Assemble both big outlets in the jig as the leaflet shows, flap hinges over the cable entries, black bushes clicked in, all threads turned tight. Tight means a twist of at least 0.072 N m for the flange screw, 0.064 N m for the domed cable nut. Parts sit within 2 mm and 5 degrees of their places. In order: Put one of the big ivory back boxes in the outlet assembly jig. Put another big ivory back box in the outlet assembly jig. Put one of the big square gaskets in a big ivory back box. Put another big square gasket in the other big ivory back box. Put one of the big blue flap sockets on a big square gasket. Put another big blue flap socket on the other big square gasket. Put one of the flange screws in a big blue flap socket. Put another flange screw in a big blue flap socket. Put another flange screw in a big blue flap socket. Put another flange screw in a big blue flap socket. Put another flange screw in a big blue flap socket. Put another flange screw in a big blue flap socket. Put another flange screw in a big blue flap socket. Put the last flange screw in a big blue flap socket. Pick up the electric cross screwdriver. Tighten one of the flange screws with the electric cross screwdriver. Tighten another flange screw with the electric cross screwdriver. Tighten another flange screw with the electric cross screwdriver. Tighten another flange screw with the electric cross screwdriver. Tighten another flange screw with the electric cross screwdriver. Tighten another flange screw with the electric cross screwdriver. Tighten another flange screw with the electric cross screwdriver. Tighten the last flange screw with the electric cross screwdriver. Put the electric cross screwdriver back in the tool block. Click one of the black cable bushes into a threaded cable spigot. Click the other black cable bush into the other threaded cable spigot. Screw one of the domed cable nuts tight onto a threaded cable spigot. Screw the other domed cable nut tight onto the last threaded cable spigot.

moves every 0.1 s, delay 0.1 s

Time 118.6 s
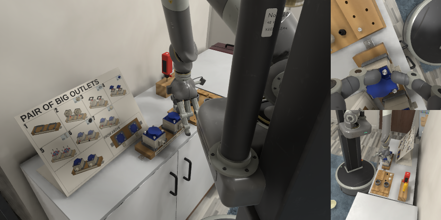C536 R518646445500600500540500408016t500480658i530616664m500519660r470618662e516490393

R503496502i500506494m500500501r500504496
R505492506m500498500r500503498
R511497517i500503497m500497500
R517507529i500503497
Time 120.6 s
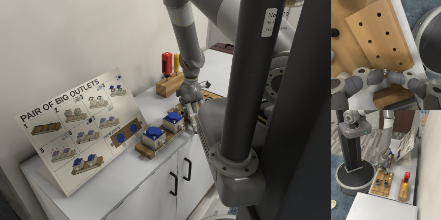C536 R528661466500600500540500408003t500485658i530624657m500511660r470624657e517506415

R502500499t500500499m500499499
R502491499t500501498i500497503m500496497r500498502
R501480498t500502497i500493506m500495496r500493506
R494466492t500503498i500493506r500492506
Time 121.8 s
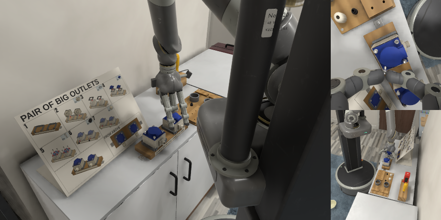C536 R503639444501600500540500408001t500485658i530606671m500510660r470603672e511489381

hold
hold
hold
R500503499
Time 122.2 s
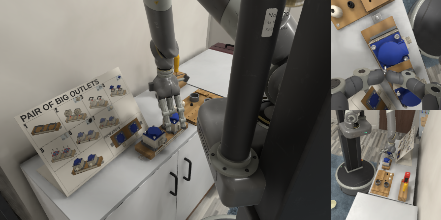C536 R501641443500600500540500408001t500485658i530603673m500510660r470601674e509491381

R499505498
R500506499
R501506500
R501506500
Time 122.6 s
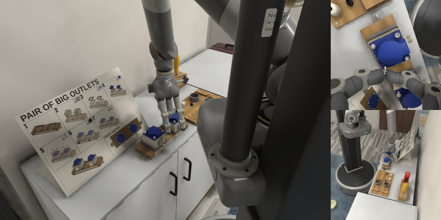C536 R501643443500600500540500408001t500485658i530603673m500510660r470601674e508492382

R501506499
hold
hold
hold
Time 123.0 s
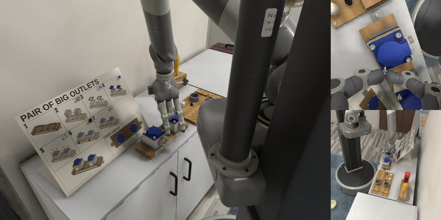C536 R501644443500600500540500408001t500485658i530603673m500510660r470601674e508493383

R502503500
R502505500i500499500m500497498
R502504500t500501499m500499499
Rt500499500i500501500m500501500
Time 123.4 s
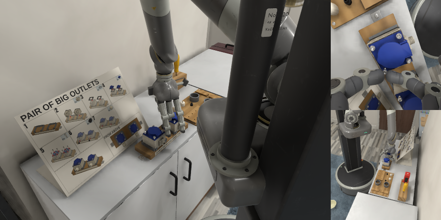C536 R501646443500600500540500408001t500485658i530602673m500510660r470601674e507493383

Rt500497500m500502500
Rt500496500m500504500
Rt500495500i500507495m500507500r500509495
Rt500497500i500511492r500516490
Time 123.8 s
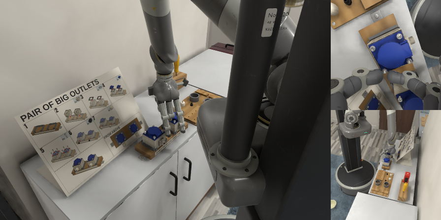C536 R501646443500600500540500408007t500483658i530604673m500512660r470601674e507493384

Ri500516488r500515490
Ri500514490r500511491
Ri500510492r500509492
R502498499t500497500m500504500r500507494
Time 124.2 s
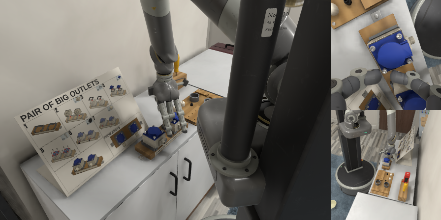C536 R501646443500600500540500408013t500480658i530621660m500517660r470618663e507493384

R502486500t500488501i500503498m500512500r500505496
R502471503500499501500t500482503m500519504r500503498
R502456511500497500500t500482506m500517506
R502447521500494500500
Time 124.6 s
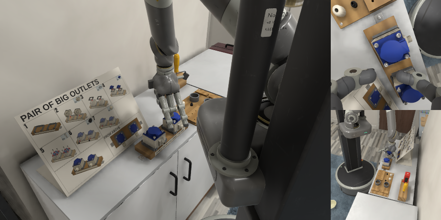C536 R501636444500600500541500409039t500468660i530625657m500531663r470625657e510489380

R502449534500491500500
R504455546500489500500
R504465555500488500500
R504473561500489500500
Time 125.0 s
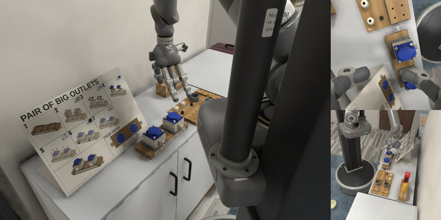C536 R501615461499600500554500416055t500459664i530625657m500538666r470625657e518482380

R504481563500489500500
R504487564501488500500
R505491565501489500500
R505494564501489501500
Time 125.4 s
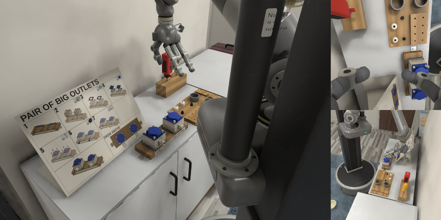C536 R502607489500600499568499427055t500459664i530625657m500538666r470625657e519489396

R504497560501490501500
R504499556501492501500
R504500549501495501500
R504500542501497501500
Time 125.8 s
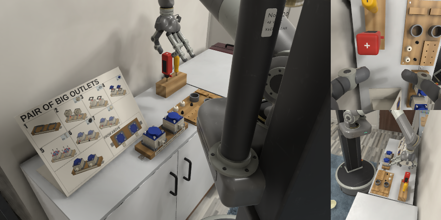C536 R503605516501600499577499437055t500459664i530625657m500538666r470625657e522503417

R504500532
R502501515
hold
hold
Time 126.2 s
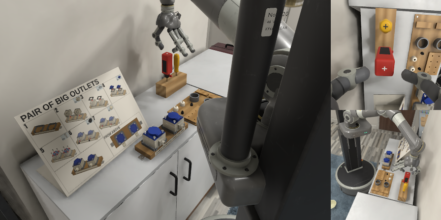C536 R504606528500600499578499438055t500459664i530625657m500538666r470625657e527515429

hold
hold
hold
R503498498
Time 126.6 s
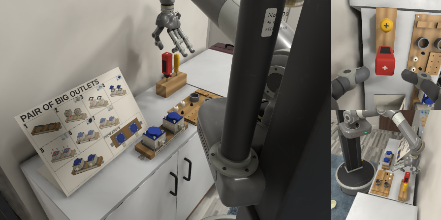C536 R503605528500600499578500438055t500459664i530625657m500538666r470625657e527514429

hold
hold
hold
R503511498
R502522498
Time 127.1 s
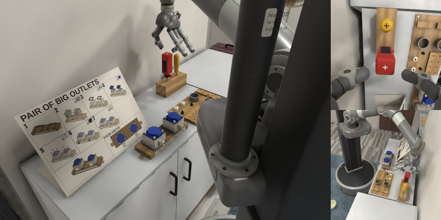C536 R503605528500600500578500438055t500459664i530625657m500538666r470625657e527514429

R502530498501499501500
R502533498
R503531498
R503528499
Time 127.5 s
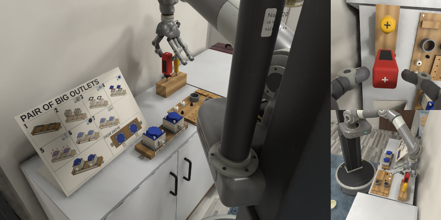C536 R503617527499600500579501439055t500459664i530625657m500538666r470625657e525518430

R502524499
R503521498
R503512498
hold
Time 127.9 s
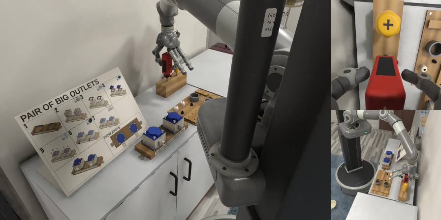C536 R503629527499600500579500439055t500459664i530625657m500538666r470625657e524524432

hold
Rt500502497m500496494
Rt500512494m500489494
Rm500489495
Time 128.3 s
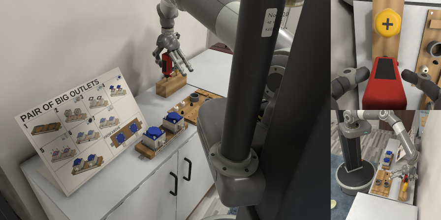C536 R503630527499600500579501439054t500460664i530625657m500537665r470625657e524524432

Rm500490498
Rt500494503m500499499
Rt500501501i500497503m500487494r500498502
Rt500511498i500493506m500476488r500495505
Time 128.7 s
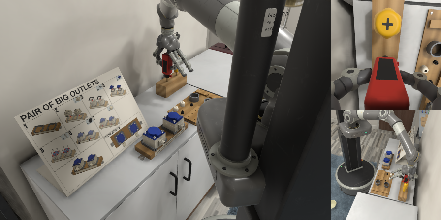C536 R503630527499600500579500439039t500466660i530625657m500529661r470625657e524524432

Rt500521492i500493506m500471483r500491508
Ri500492506m500474485r500491507
Rt500522487i500492506m500472485r500492506
Rt500521486i500492506r500492506
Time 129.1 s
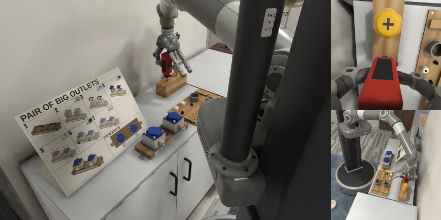C536 R503630527499600500579501439035t500465661i530617663m500524658r470617664e524524432

Ri500492505r500492505
Rt500520488i500492505r500493505
R502495499i500493504
R503482499i500492504r500496502
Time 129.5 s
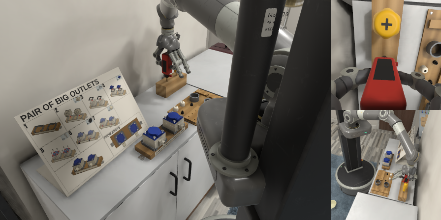C536 R503630527500600500579500439035t500466659i530607670m500525659r470607670e524524432

R504468498r500501499
R505457497i500494503r500502499
R505454494i500494503r500498501
R505461482r500497502
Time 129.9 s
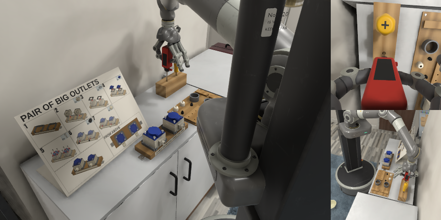C536 R504619527499600500579501439035t500466659i530599674m500525659r470607671e525518430

R505471469r500499501
R505480456499500499500r500499500
R506485448499500498500r500501499
R506489441499500498500
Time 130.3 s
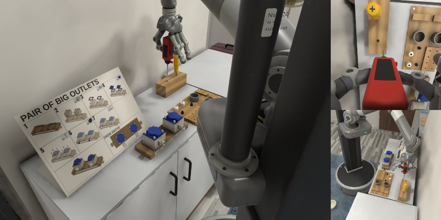C536 R505606515499600500579501439035t500467659i530595676m500525659r470604673e524502418

R505492436499500498500r500497501
R506495433498500498500
R506498432498500498500
R506502432498500498500r500495502
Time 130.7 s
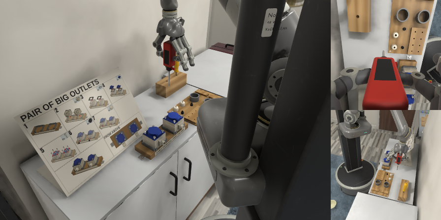C536 R507603487501600499579498439035t500467659i530595676m500525659r470601673e524485397

R505505432498500498500
R505510442498500498500r500495502
R505515457
R503513476
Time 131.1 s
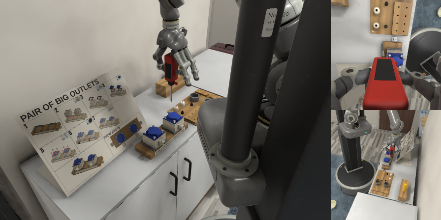C536 R508605459503600497579496439035t500467659i530595676m500525659r470596675e529475380

R502505491
hold
hold
hold
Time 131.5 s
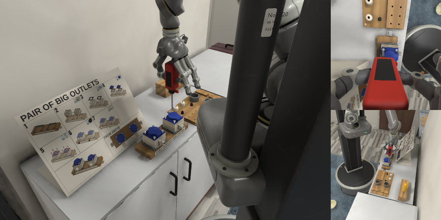C536 R508609452504600497579495439035t500467659i530595676m500525659r470595676e529474378

R502499499
hold
R503498499
hold
hold
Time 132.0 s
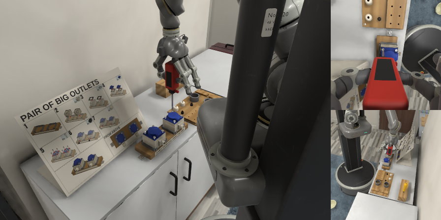C536 R509609452504600496579494439035t500467659i530595676m500525659r470595676e530474378

hold
R502501500
R502503500
R502505500
R502506500
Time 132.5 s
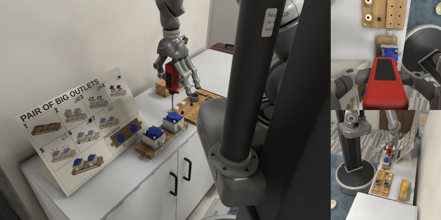C536 R509610452504600496579494439035t500467659i530595676m500525659r470595676e529474379

R502505499
R502506499
R502507499
hold
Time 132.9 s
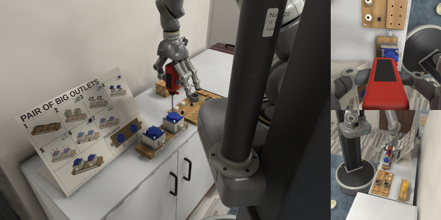C536 R509612453504600496579495439035t500467657i530595676m500525658r470595676e528475379

R503507499t500518492m500470485
hold
R502507498500501499500
hold
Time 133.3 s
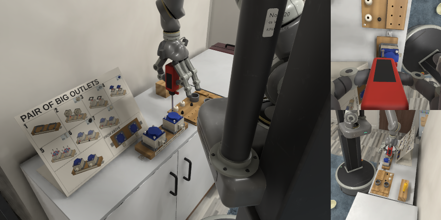C536 R509612453504600497579495439035t500466657i530595676m500524657r470595676e528475380

R502507499500500500500
hold
hold
R502507498
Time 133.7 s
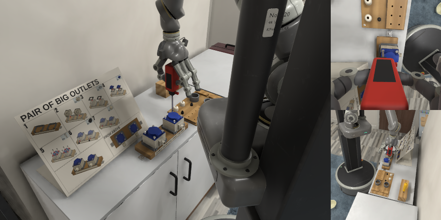C536 R509612453504600496579495438035t500466657i530595676m500524657r470595676e528475380

R502508498
hold
hold
hold
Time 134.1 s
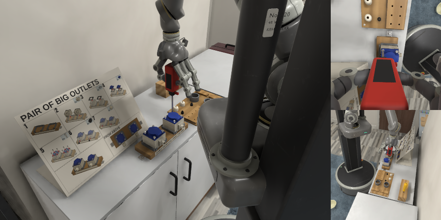C536 R509612453504600497579495438035t500466657i530595676m500524657r470595676e527476380

R503508499500501500500
hold
hold
hold
